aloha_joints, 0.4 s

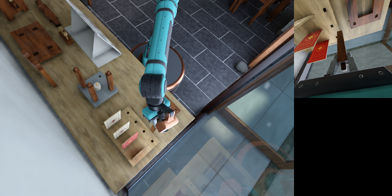R joints -61 7 87 19 70 -50, 363 674 222, -12 39 -91, -96 -29 0, 26. Camera 561 812 919, -25 -35 -90, -93 34 12
[-1.059, 0.125, 1.519, 0.325, 1.213, -0.878, 0.23]

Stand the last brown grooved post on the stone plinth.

[-1.027, -0.075, 1.723, 0.216, 1.131, -0.553, 0.00]
